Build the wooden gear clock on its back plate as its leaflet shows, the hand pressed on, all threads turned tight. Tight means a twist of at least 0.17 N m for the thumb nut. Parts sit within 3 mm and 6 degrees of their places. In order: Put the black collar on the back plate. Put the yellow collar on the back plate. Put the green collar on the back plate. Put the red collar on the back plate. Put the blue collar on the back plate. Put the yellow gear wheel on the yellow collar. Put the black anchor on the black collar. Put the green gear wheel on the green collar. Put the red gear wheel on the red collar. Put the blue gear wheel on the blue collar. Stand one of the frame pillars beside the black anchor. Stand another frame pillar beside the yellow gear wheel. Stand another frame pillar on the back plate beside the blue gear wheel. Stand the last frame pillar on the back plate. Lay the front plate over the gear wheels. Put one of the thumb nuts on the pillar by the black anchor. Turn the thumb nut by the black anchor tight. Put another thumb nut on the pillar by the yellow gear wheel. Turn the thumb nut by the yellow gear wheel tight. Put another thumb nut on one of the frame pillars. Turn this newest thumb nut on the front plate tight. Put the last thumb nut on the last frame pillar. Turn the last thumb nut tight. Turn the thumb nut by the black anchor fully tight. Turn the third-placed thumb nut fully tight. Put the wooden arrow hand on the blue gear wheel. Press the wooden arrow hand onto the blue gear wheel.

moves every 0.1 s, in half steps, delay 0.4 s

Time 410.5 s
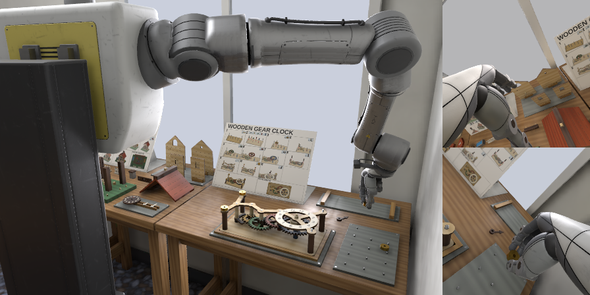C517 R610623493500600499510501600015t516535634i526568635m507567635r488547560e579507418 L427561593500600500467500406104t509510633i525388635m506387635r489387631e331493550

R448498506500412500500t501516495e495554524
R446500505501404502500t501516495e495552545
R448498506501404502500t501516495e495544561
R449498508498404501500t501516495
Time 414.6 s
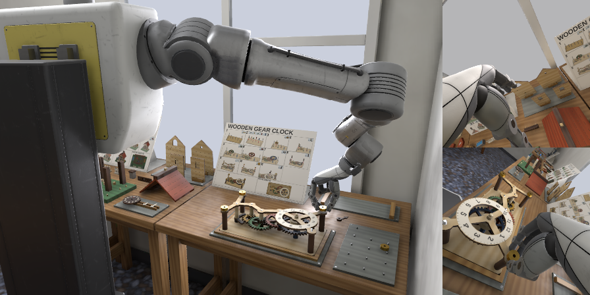C517 R578629497500600498430502572015t516535634i526568635m506566635r488547560e577523417 L427561592500600500467500406104t509510633i525388635m507387635r489387631e331493550

R500498500502524499500t500510497i499495499m500495498
R501498497500524500500t500512497
R499500498500524500500t500513496i498493498m500494498e500496496
R496500500500522500500t500515495i498491497
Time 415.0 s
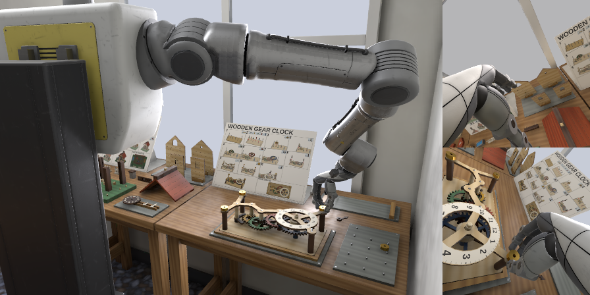C517 R578629497500600499460501592015t516535634i526567635m506566635r488547560e578516415 L427561593500600500467500406104t509510633i525388635m506387635r489387631e331493550

R496498500502522499500t500516495
R497500499502524499500t500516495
R497500499502532499500t500517495
R496500500501548497500t500517495
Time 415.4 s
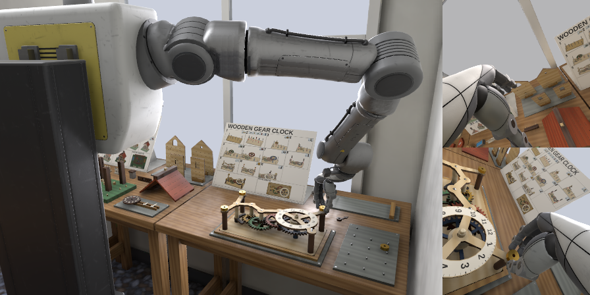C517 R578629497499600499476501597015t516535634i526568635m506565635r488547560e578515413 L427561593500600500467500406104t509510633i525388635m506387635r489387631e331493550

R497498499501566497500t500517495i498493498
R499498498502576499500t500517495
R499500498502594499500t500518494
R497500499499612498500t500517495e413648493
